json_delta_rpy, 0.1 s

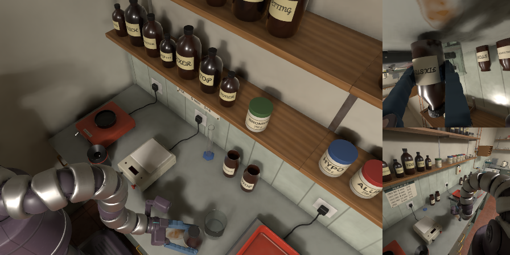R 483 -452 966, 66 -63 -40, 69 72 1, 82. Camera 198 -698 2160, 44 42 -79, 69 -72 0

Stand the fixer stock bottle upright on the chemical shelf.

{"arm": {"position": {"x": 1.8, "y": -0.9, "z": 23.5}, "rotation": {"roll": 0.1, "pitch": 0.1, "yaw": 0.3}, "grip": 0.62}}
